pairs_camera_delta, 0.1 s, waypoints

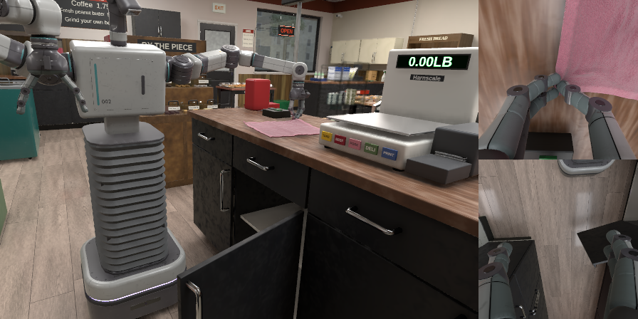R -504 -141 833, -3 96 29, 87 -12 49, 126, tips 0 -75 146, 12 74 147, -12 74 147. L 298 -230 1624, -3 96 29, -86 12 -49, 0, tips 0 7 147, 12 -5 148, -12 -6 147. Camera 1185, 3 -96 -30

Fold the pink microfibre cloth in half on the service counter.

R: position x=+0 y=+0 z=+0 rotation rx=+0.0 ry=+0.0 rz=-0.1 | L: position x=+6 y=-2 z=+9 rotation rx=+0.2 ry=-0.3 rz=-0.3 grip=+1 thumb thumb_x=+0 thumb_y=-12 thumb_z=-6 index index_x=+0 index_y=+9 index_z=-4 middle middle_x=+0 middle_y=+9 middle_z=-4
